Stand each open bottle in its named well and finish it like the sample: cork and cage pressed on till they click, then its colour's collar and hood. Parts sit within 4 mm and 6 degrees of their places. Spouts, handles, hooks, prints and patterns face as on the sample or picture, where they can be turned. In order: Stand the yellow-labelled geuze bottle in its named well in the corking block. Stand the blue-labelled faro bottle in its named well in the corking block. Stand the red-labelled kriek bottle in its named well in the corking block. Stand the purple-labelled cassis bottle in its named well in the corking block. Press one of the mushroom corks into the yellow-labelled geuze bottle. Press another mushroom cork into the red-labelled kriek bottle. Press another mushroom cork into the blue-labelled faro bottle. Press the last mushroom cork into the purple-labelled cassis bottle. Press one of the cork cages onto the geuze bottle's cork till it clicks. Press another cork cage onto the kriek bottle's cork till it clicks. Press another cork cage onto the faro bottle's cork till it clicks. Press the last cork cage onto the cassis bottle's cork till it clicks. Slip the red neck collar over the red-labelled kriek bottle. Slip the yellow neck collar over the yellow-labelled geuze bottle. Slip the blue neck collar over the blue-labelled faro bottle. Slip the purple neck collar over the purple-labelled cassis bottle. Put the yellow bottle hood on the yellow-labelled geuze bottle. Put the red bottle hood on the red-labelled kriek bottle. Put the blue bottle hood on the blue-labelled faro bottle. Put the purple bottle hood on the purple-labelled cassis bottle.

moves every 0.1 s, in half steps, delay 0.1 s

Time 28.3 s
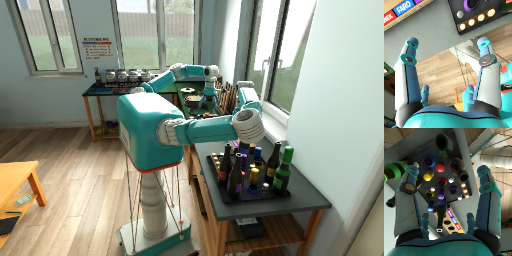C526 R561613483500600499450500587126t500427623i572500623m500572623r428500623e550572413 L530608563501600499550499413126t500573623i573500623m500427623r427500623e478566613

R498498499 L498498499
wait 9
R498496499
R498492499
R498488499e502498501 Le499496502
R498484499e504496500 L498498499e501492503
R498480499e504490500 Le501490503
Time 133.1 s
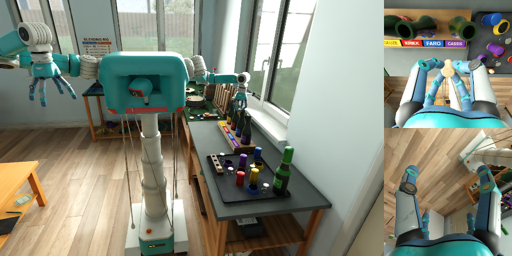C526 R373558440499600501599500514126t500427623i572500623m500572623r428500623e313526473 L587620589500600500581500441022t500519621i518500621m500484621r483500621e523575623

L544450571e521466507
L537458560500500500500e521478503
L525478542e514492499
L514494524
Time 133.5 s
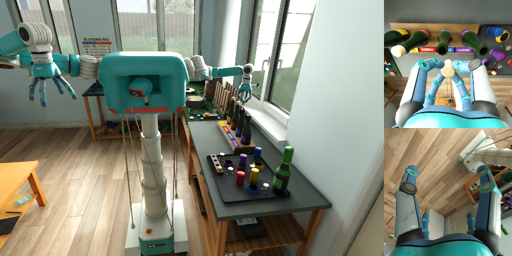C526 R373558440499600501599500514126t500427623i572500623m500572623r428500623e313526473 L596610604500600500581500441022t500519621i518500621m500484621r483500621e527570623

L507500508
hold
hold
L500512500
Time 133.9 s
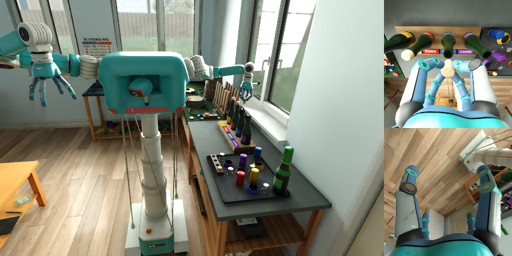C526 R373558440499600501599501514126t500427623i572500623m500572623r428500623e313526473 L597610605500600500581500441022t500519621i518500621m500484621r483500621e528570623

L499528502
L499536502
L500538500
L500540500
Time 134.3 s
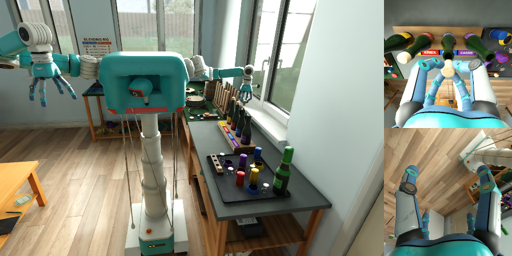C526 R373558440499600501599501514126t500427623i572500623m500572623r428500623e313526473 L597616606500600500581500441022t500519621i518500621m500484621r483500621e527573622

L500540500
L499534502
L499528502
L500522500e499524490
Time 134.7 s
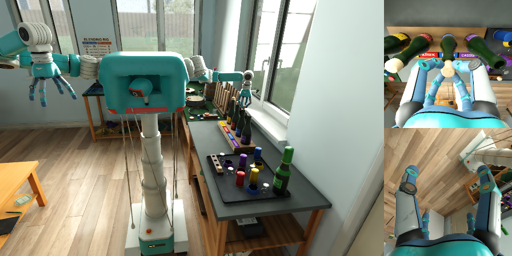C526 R373558440499600501599501514126t500427623i572500623m500572623r428500623e313526473 L597625606500600500581500441022t500519621i518500621m500484621r483500621e526576621

L500516500e498528487
L500518500e498528487
L500524500e497526489
L500528500e496522491
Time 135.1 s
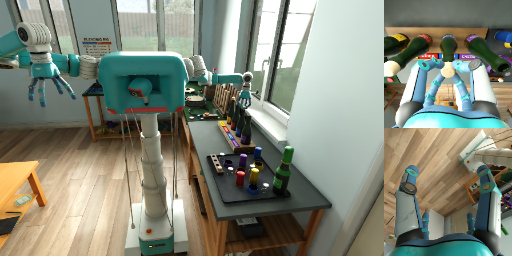C526 R372559440500600501599500514126t500427623i572500623m500572623r428500623e313526473 L597626606501600500581500441021t500518621i518500620m500484620r483500620e526581619

L500532500
hold
hold
hold
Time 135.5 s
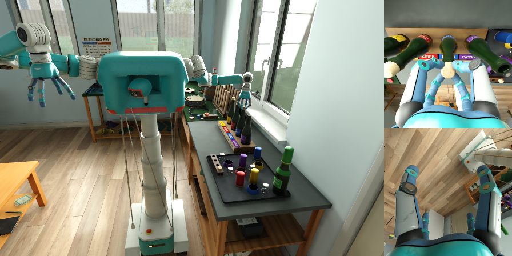C526 R372559440500600501599500514126t500427623i572500623m500572623r428500623e313526473 L597627606502600501581499441021t500518621i517500620m500484620r483500620e526582619

L499516502t500490495i485500492m500515492r515500492
L499502502t500500501i499500500m500501500r501500500
L500502500t500501500i501500500m500499500r499500500
L498502499t500502500i502500500m500498500r498500500
L498498499t500503499i503500500m500497500r498500500
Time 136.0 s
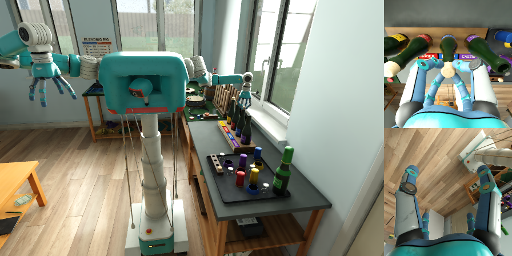C526 R373558440499600501599501514126t500427623i572500623m500572623r428500623e313526473 L597626606500600500581500441026t500520621i519500621m500482621r481500621e526581619

L500492500t500506500i506500501m500493501r494500501
L502474501t500507501i508500502m500491502r492500502
L498460499t500505502i507500502
L493460492m500495501r495500501
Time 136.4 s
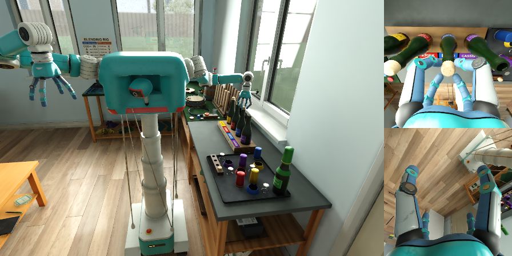C526 R373558440499600501599501514126t500427623i572500623m500572623r428500623e313526473 L597623606500600500581500441039t500527622i526500622m500475622r475500622e526579620

L489470480t500502501m500497501r497500501
L477484455e493512496
L464498434
L456514420
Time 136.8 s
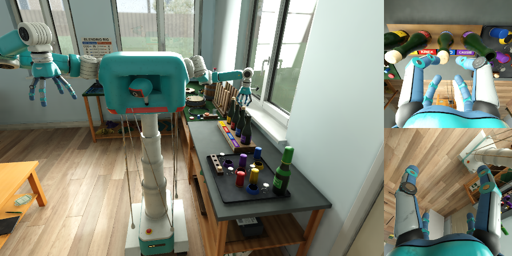C526 R373558440499600500599501514126t500427623i572500623m500572623r428500623e313526473 L593618598500600500581500441045t500529623i529500623m500471623r471500623e525580620

L452528415
L454540416
L456546420e488548472
L457550418e490552469
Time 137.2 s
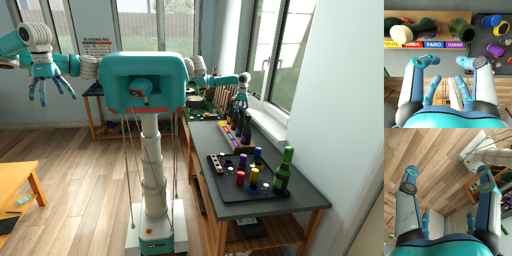C526 R373558440499600501599501514126t500427623i572500623m500572623r428500623e313526473 L583625580500600500581500441045t500529623i529500623m500471623r471500623e521589616

L458550421e491548467
L458550421e495542469
L461550420e505524480
L461550418e514520480
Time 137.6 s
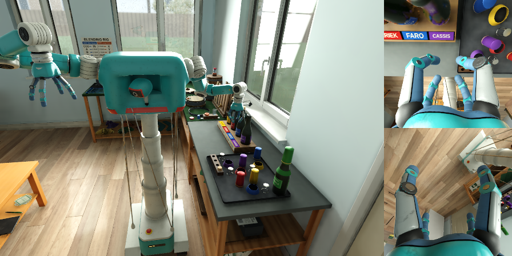C526 R373558440499600501599501514126t500427623i572500623m500572623r428500623e313526473 L573637562500600500581500441045t500529623i529500623m500471623r471500623e521597610

L461548418e524518479
L462546414e534516476
L462544414e551508476
L463544415e553512468
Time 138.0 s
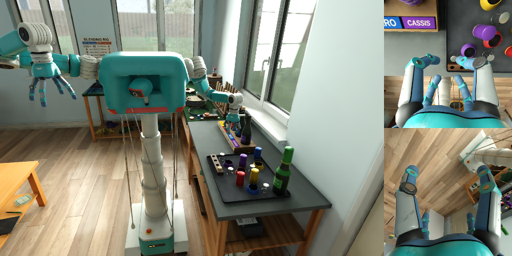C526 R373558440499600501599500514126t500427623i572500623m500572623r428500623e313526473 L565648543500600500581500441045t500529623i529500623m500471623r471500623e529601605

L462546416500500500500e552518458
L462546416e550522448
L461548418e541530440
L461552420e523538435
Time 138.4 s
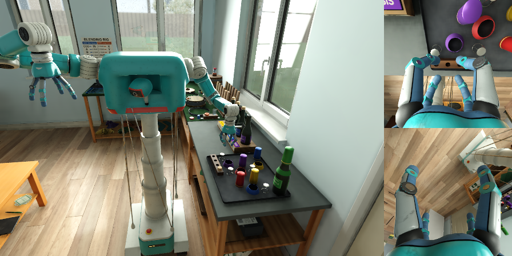C526 R373558440499600500599500514126t500427623i572500623m500572623r428500623e313526473 L556658525500600501581500441045t500529623i529500623m500471623r471500623e539606593

L461552423e523534432
L464550429e514530435
L469546441
L477536459
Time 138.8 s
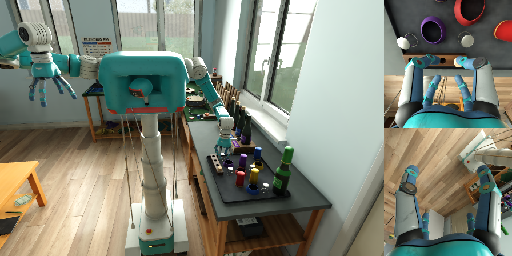C526 R373558440499600501599500514126t500427623i572500623m500572623r428500623e313526473 L548670508500600501581501441045t500529623i529500623m500471623r471500623e542613579

L488526477
L495512493
L498502499500502500500
hold
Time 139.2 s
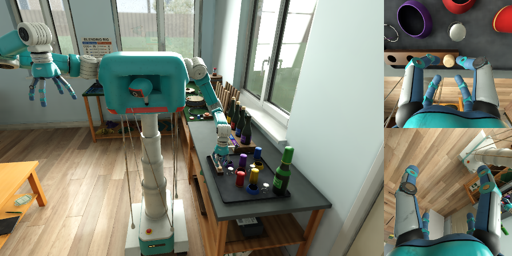C526 R373558440499600501599501514126t500427623i572500623m500572623r428500623e313526473 L546675504499600500581501441045t500529623i529500623m500471623r471500623e541615576

hold
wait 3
L502496501
hold
hold
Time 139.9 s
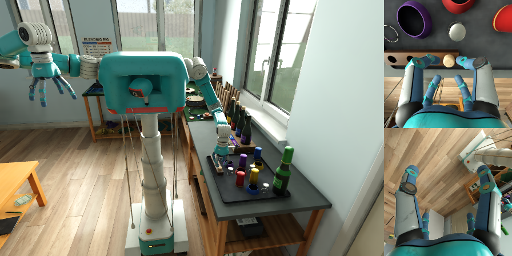C526 R373558440499600501599501514126t500427623i572500623m500572623r428500623e313526473 L546675504500600501581501441045t500529623i529500623m500471623r471500623e541615576

hold
L497516501t500499500i499500500m500501500r501500500
L497534498t500493498i490500497m500511497r511500497
L498538499t500497500i497500500m500503500r503500500
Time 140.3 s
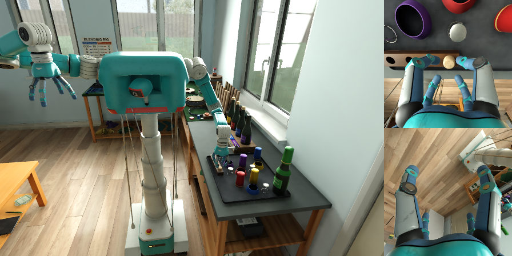C526 R373558440499600501599500514126t500427623i572500623m500572623r428500623e313526473 L546679504500600501581501441041t500528623i527500622m500473623r473500623e540616575

L498534499t500494498i492500497m500509497r509500497
L497518501t500486495i482500492m500518492r519500492
L499504502t500498500i498500500m500503500r503500500
Lt500505502i506500503m500493503r493500503
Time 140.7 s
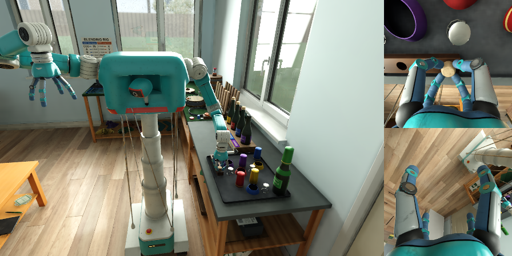C526 R373558440499600501599501514126t500427623i572500623m500572623r428500623e313526473 L546684503500600501581501441025t500521621i519500620m500483620r482500621e539616574

Lt500501501i501500502m500498502r500500501
Lt500489496i485500494m500515494r516500493
Lt500479489i471500483m500529483r529500483
Lt500478488i470500480m500529480r530500480
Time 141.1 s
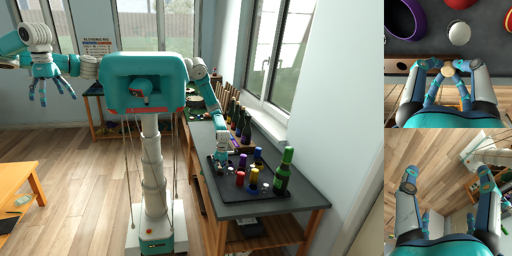C526 R373558440499600501599501514126t500427623i572500623m500572623r428500623e313526473 L546684503500600501581501441023t500520621i519500621m500484621r483500621e539616574

Lt500479488m500527482
Lr528500481
hold
hold
L500474500
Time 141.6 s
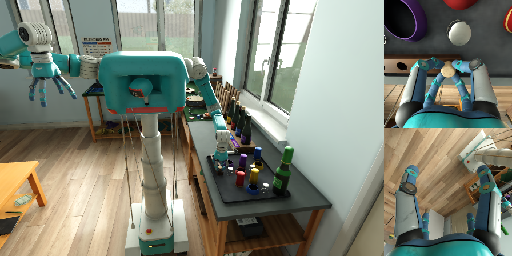C526 R373558440499600501599501514126t500427623i572500623m500572623r428500623e313526473 L546684503500600501581501441022t500519621i518500621m500484620r483500621e539616574

L502448501
L502424504e537478512
L507410508e560460516
L521408528500500500500e563446531
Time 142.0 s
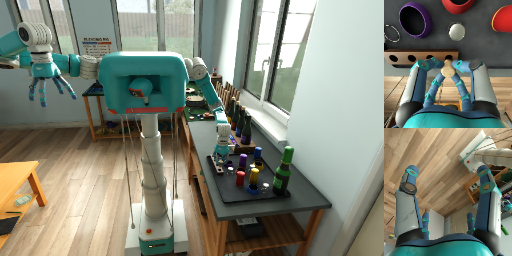C526 R373558440499600501599500514126t500427623i572500623m500572623r428500623e313526473 L546669504500600500581500441022t500519621i518500621m500484620r483500621e547611577

L534414549e545442551
L543422566
L550432574
L554438579
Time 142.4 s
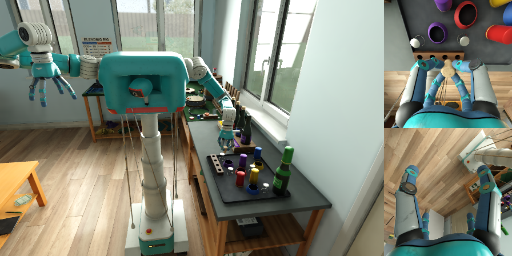C526 R373558440499600501599501514126t500427623i572500623m500572623r428500623e313526473 L555652518500600500580500441022t500519621i518500621m500484620r483500621e554598590

L556442580
L557446578e479444569
L557448578e469452563
L557448581500498500500
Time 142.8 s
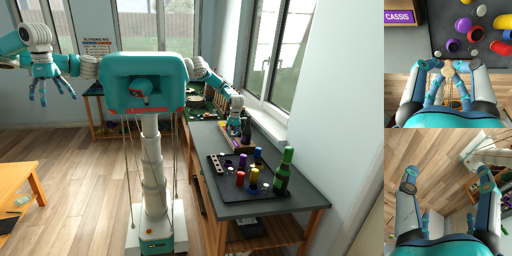C526 R373558440499600501599501514126t500427623i572500623m500572623r428500623e313526473 L567640535500600500580500440022t500519621i518500621m500484620r483500621e550584606

L560446580
L559446578e466472536
L560444576i472501481m500526483r528501481e462494527
L558446577e470492520
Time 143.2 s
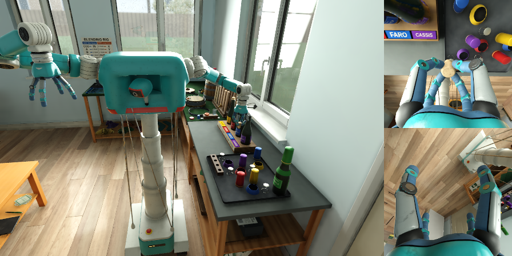C526 R373558440499600501599501514126t500427623i572500623m500572623r428500623e313526473 L581628552500600500581500441022t500519621i518500621m500484620r483500621e543577614

L559444575e481494512
L559442578t500479487i472501481r528501481e490486510
L557444574i472501481r528501481
L551448568i472501481r528501481
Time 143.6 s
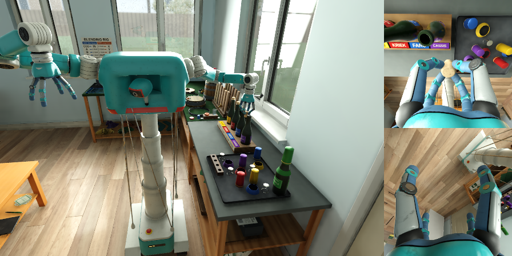C526 R373558440499600501599501514126t500427623i572500623m500572623r428500623e313526473 L594616569500600500581500441022t500519621i518500621m500484620r483500621e540572618

L542456556i472501482r528501481
L530474540i472501482r528501481
L517494523i472501482r528501481
Li472502481r528502481
